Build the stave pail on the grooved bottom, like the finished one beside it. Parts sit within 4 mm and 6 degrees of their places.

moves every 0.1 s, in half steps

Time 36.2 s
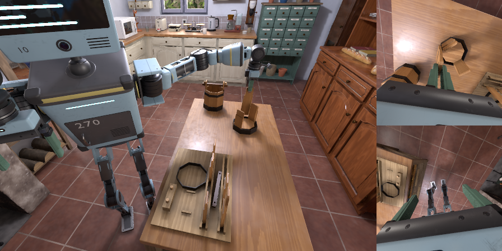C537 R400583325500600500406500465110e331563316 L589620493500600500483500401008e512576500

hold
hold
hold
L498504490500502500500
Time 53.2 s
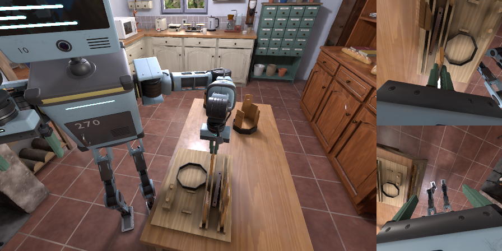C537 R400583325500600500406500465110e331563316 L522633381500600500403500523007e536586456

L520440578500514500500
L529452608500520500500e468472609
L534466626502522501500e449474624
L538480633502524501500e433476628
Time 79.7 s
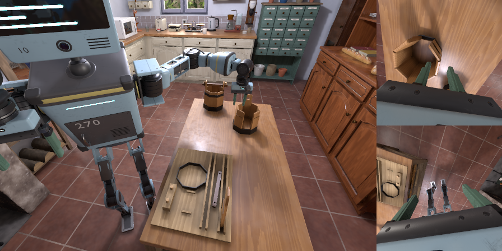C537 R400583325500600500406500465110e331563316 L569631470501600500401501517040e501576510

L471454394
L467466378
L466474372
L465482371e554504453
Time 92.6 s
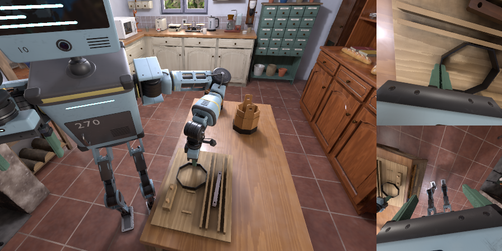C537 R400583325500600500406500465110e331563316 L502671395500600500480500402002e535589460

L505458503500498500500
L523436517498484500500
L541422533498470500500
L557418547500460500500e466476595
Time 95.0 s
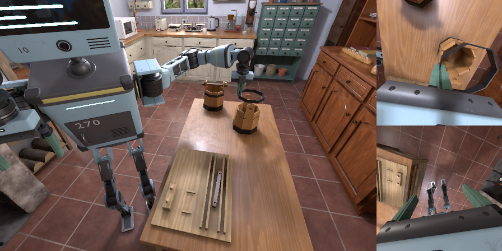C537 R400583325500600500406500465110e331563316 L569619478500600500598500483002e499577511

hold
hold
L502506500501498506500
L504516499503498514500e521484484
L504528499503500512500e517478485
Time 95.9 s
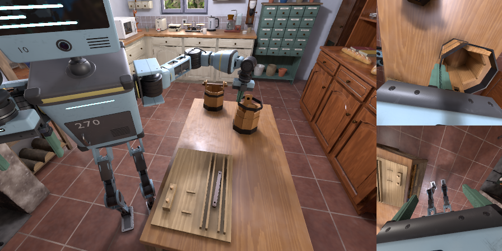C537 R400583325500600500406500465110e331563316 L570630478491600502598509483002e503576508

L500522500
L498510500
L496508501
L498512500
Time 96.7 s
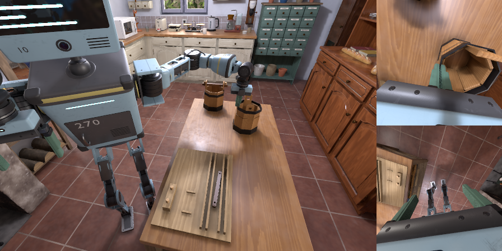C537 R400583325500600500406500465110e331563316 L569637478495600500599505484002e501578509

hold
hold
L500510498
L500504498501502504517
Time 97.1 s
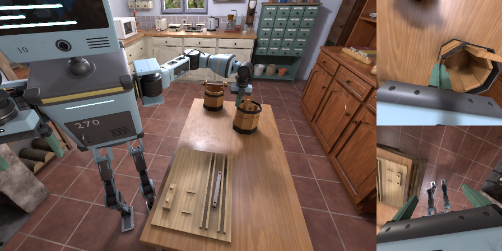C537 R400583325500600500406500465110e331563316 L569637478496600501599505484002e501578509

L498502499
hold
hold
L500496500
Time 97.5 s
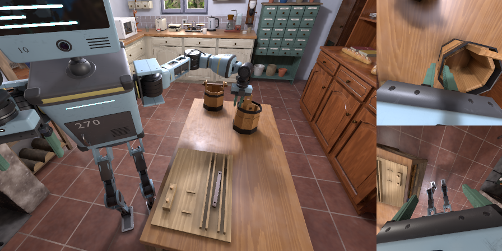C537 R400583325500600500406500465110e331563316 L569638478494600501598506484019e501577509

L502486500
L504476499500500498500
L510482498499500494500
L518492498496500491500
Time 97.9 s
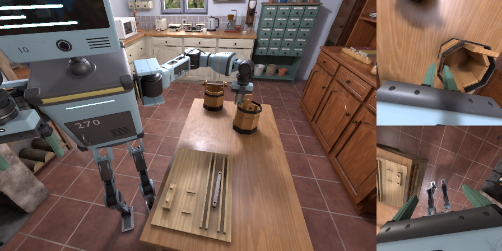C537 R400583325500600500406500465110e331563316 L570634478496600501599504483019e501576509

L516500498496500493500
L508500500499500496500
L504500499
hold
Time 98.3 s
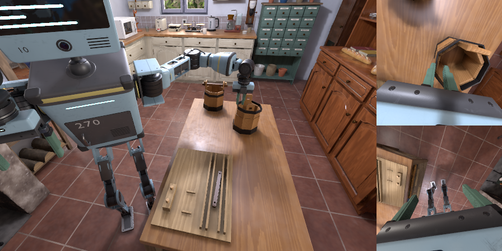C537 R400583325500600500406500465110e331563316 L572634477500600499599500483019e501577509

hold
hold
L502506501
L504512501
L504516501
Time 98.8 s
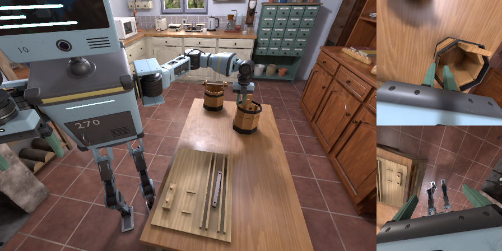C537 R400583325500600500406500465110e331563316 L573635478500600499599500483020e502577509

L502522500e500514500
L501530498
L501536498
L503542497
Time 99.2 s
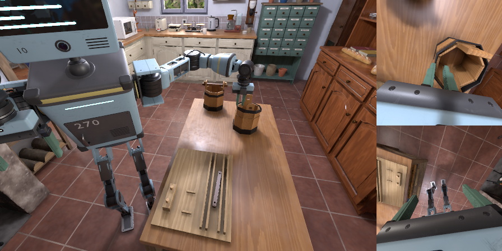C537 R399583325501600500406501465110e331563316 L572636478500600499599500484020e502579509

L503544497
L503544497
hold
hold
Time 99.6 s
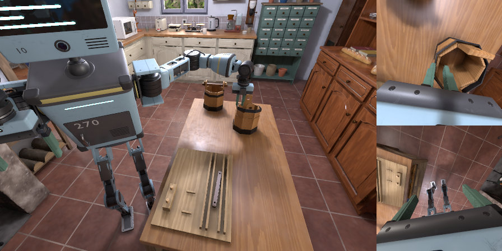C537 R399583325501600500406501465110e331563316 L572636478499600498599500484020e502579509

L505524497501500498500
L507504496
L517484494
L529470491501500498540
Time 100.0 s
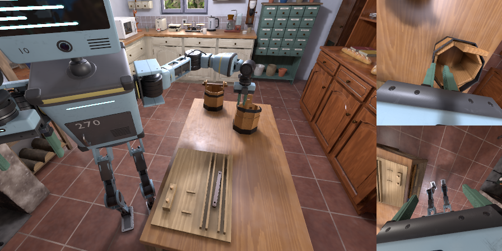C537 R400583325500600500406500465110e331563316 L575634477500600499599500483019e503578508

L537478491501500498540
L543500491500500500540
L534516496500500500540
L520520497500500500540
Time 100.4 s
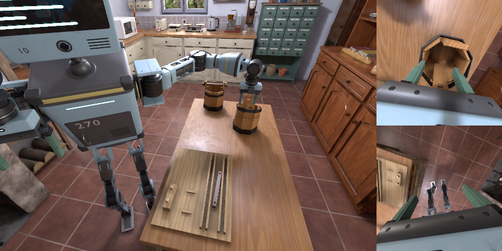C537 R400583325500600500406500465110e331563316 L582634475499600499599500483075e509578503

L508514498500500498540
L502506500
L500502500
hold
hold
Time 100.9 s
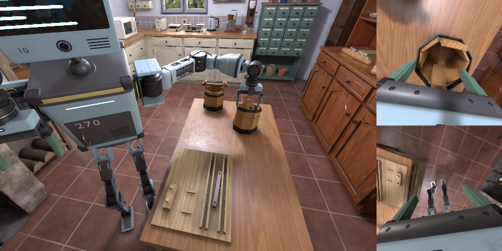C537 R400583325500600500406500465110e331563316 L583636475500600499599499483108e510578502

L498508500
L498516499
L498524499
L500532500502500500500
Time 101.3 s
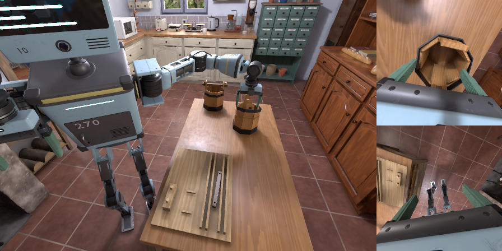C537 R400583325500600500406500465110e331563316 L582636475499600499599501483107e510578502

L502540500
L504550499e497518505
L506556500
L508562500
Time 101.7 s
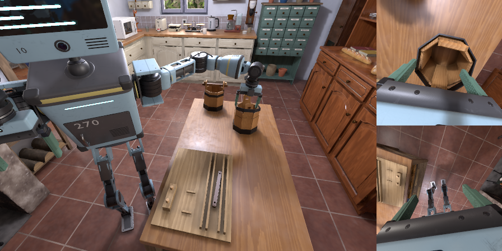C537 R399583325501600500406501465110e331563316 L581637475494600499598506482108e512579501

L508506500500500500500
hold
R506498500
hold
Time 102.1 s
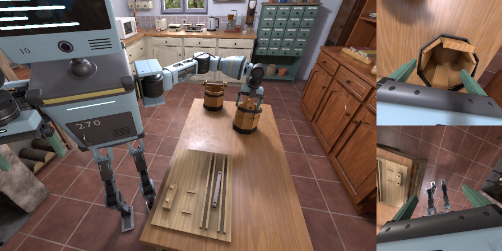C537 R401583325500600500406500465110e331563316 L582639475491600499598509482108e513579500

hold
L502492500500500494500
L501484498500498494500
L500474500500498492500
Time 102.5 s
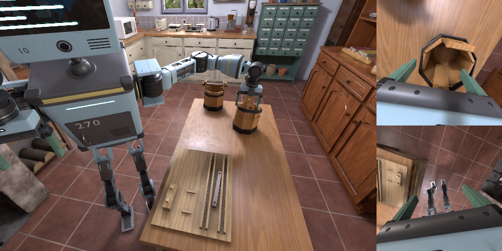C537 R401583325500600500406500465110e331563316 L582636475495600499598504483108e511578501

L496470501502498491460
L491474498502498491460
L488480495500500494460
L483486492500500498460
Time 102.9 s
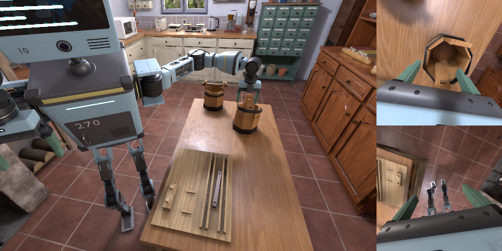C537 R400583325500600500406500465110e331563316 L580630475502600500599498484080e507577504

L479492491500500500460
L479496491500500500460
L483498488500500500460e490508509
L484498487500500500463e493506506
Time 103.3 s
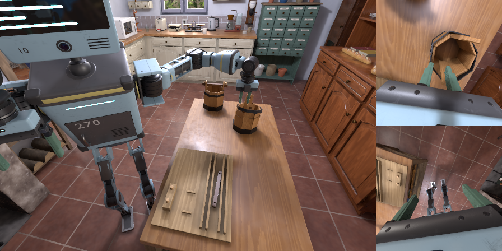C537 R400583325500600500406500465110e331563316 L576629472502600500599498484022e505577506

L486500487
L488500484
L491500480
L496502476
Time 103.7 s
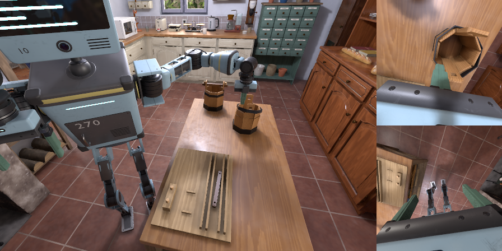C537 R400583325500600500406500465110e331563316 L573629469502600500599498484000e504576507

L498502474
L499502478
L500502485
L500502492
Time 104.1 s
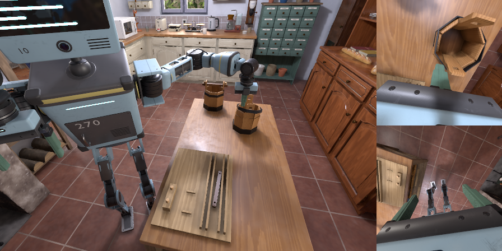C537 R400583325500600500406500465110e331563316 L573629464502600500599498484000e506576506

hold
hold
hold
hold
L504510507500500502500
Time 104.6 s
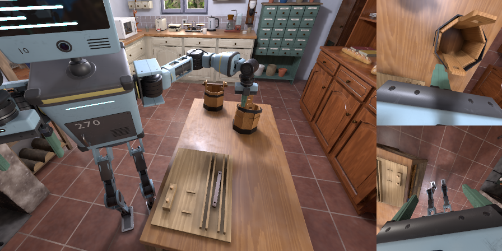C537 R400583325500600500406500465110e331563316 L573629464502600500599498484000e506576505

L507518513501500504500
L507520511
L503518505
L501514504
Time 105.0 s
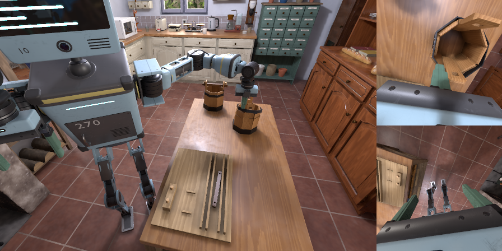C537 R400583325500600500406500465110e331563316 L574634466500600500599500484000e507577505

L500512502
L500512502
L500512502
hold
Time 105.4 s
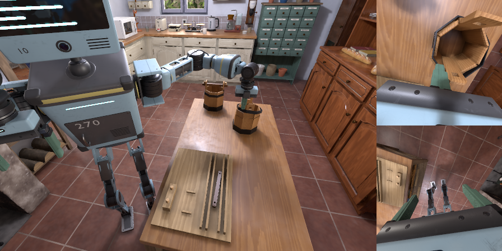C537 R400583325500600500406500465110e331563316 L574635465501600500599499483000e507577505

hold
hold
L497496505499500502500
L496488507495500505520
L492486517491500506500
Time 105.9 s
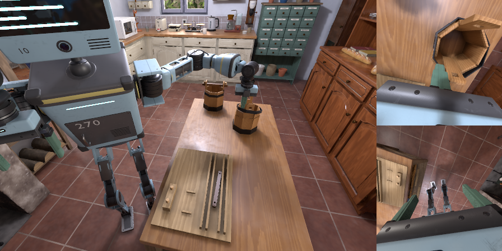C537 R400583325500600500406500465110e331563316 L573633467498600497599501483006e506577505

L488490526485500508500e485514514
L486498534482500511500
L489508538483500513500
L495512528484500510500
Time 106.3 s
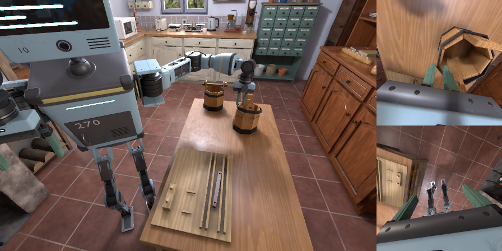C537 R400583325500600500406500465110e331563316 L571633474490598484598507483020e503580508

L499512519487500505500
L499508511495500503500
L499502504499500502500
L500500500
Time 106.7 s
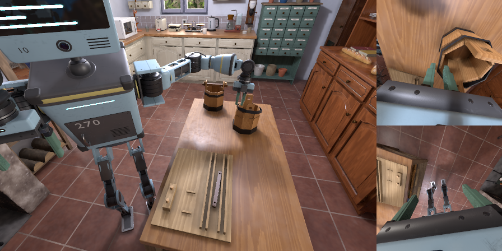C537 R400583325500600500406500465110e331563316 L571634476488597480598508482020e503582508

hold
hold
L498510500498496500500
L498518499
L498520499496496499500
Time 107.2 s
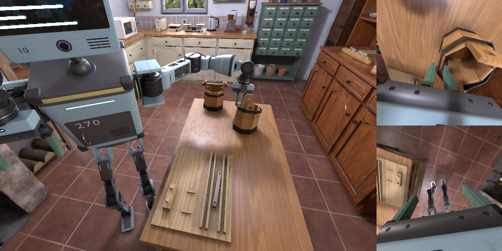C537 R400583325500600500406500465110e331563316 L571637476488597479598509484020e502582509

L500516498496496499500
L500510498
hold
hold
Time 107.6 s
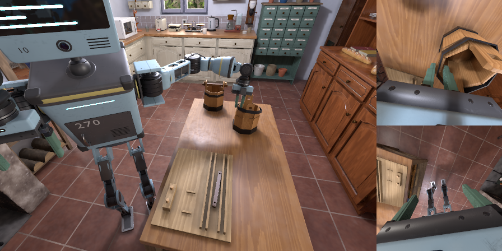C537 R400583325500600500406500465110e331563316 L570639476489597477599508486020e502584509

L500500500500500500480
hold
hold
hold
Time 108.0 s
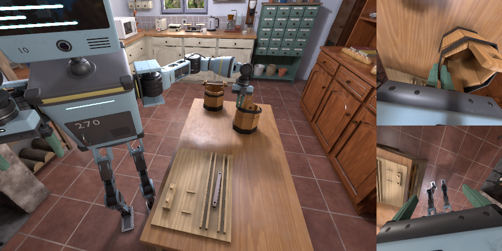C537 R400583325500600500406500465110e331563316 L571639476489597477599508486008e502584509

hold
hold
hold
hold
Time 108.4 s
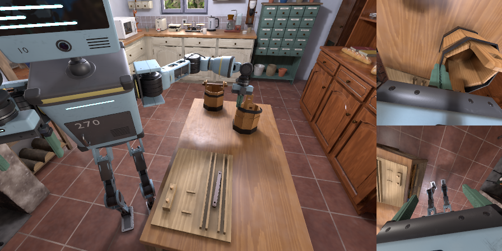C537 R400583325500600500406500465110e331563316 L570638476489597477599508486002e502583509

hold
L500502500502500500500
L500500500505500497500
L500498500507500496500
L498496499509502496500
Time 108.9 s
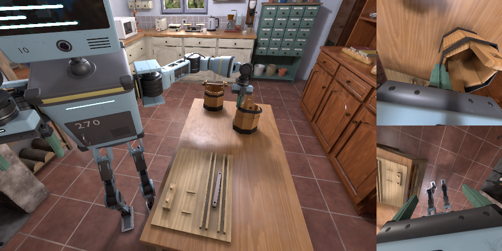C537 R400583325500600500406500465110e331563316 L570638476490597479599507486002e501583509

L498494499511502495500
L498490500511502495500
L498490500509502496500
L498492500509502496500
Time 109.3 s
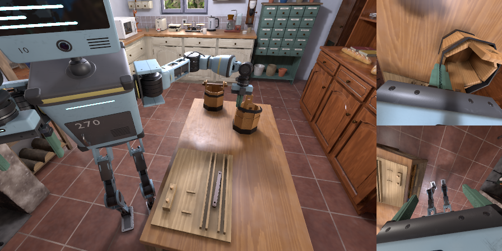C537 R400583325500600500406500465110e331563316 L570637475493599486599505485002e501581510

hold
hold
L500494500502500500500
hold
